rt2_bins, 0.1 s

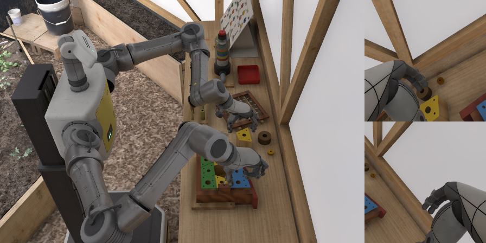R 612 -384 342, 0 1 -100, 94 34 0, 66, tips 12 10 134, 25 92 135, 7 92 135, -11 43 71. L 647 19 139, 0 0 -100, -99 -15 0, 74, tips 11 -6 134, 25 -96 135, 7 -96 135, -11 -43 71. Base. Camera 517 -1117 1268, -7 73 -69, 100 3 -7

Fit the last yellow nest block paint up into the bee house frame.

0 128 128 128 128 128 128 93 128 128 128 128 128 128 128 128 128 128 128 128 130 137 124 127 128 129 73 128 128 128 128 128 128 128 128 128 128 128 128 128 128 128
